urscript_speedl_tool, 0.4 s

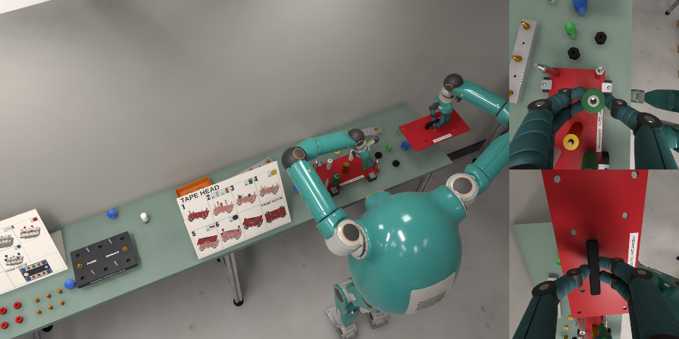R 725 1576 1274, 0 100 0, 38 0 -93, 9, tips 0 -13 144, 12 12 146, -12 13 146. L 424 1657 1132, 36 92 17, 38 1 -92, 25, tips 0 22 146, 12 -20 146, -12 -21 146. Base. Camera 2639, -3 83 55, 100 4 0

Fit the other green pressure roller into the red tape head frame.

speedl(in_tool([0.000, 0.000, 0.000, 0.00, 0.00, 0.00]), a=5) # right
rq_move(255) # right
set_thumb([0.000, 0.000, 0.000]) # right
set_index([0.000, 0.000, 0.000]) # right
set_middle([0.000, 0.000, 0.000]) # right
speedl(in_tool([-0.042, 0.000, 0.103, 0.00, 0.00, 0.00]), a=5) # left
rq_move(235) # left
set_thumb([0.000, 0.000, 0.000]) # left
set_index([0.000, 0.000, 0.000]) # left
set_middle([0.000, 0.000, 0.000]) # left
set_base([0.000, 0.000, 0.000])
